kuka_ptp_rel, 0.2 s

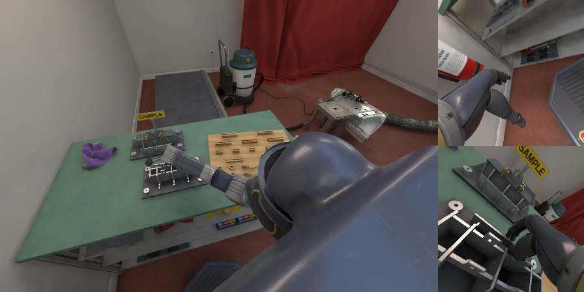R joints 25 32 -45 63 -9 -58 49, 620 -249 911, 6 -7 -100, 90 -42 8, 14, tips 16 33 124, 23 62 125, 7 62 125, -10 41 61, -22 40 54. L joints -26 -31 8 37 17 30 4, 92 271 616, 0 0 -100, -100 0 0, 96, tips 15 12 123, 21 -106 124, 4 -106 125, -13 -107 122, -28 -104 102. Torso joints 745. Base. Head -45 48. Camera 89 -55 1605, 47 -47 -74, -70 -71 0

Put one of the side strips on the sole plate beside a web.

R: PTP_REL {A1 0.19, A2 0.22, A3 0.30, A4 1.90, A5 0.48, A6 -1.87, A7 -0.94}
R: GRIP(16.3)
R: SET_thumb({thumb_x -0.9, thumb_y -0.8, thumb_z -0.1})
R: SET_ring({ring_x 0.0, ring_y 1.1, ring_z 3.6})
R: SET_little({little_x 1.3, little_y -0.9, little_z 4.5})
L: PTP_REL {A1 -0.01, A2 0.01, A3 -0.01, A4 -0.08, A5 0.00, A6 0.09, A7 0.02}
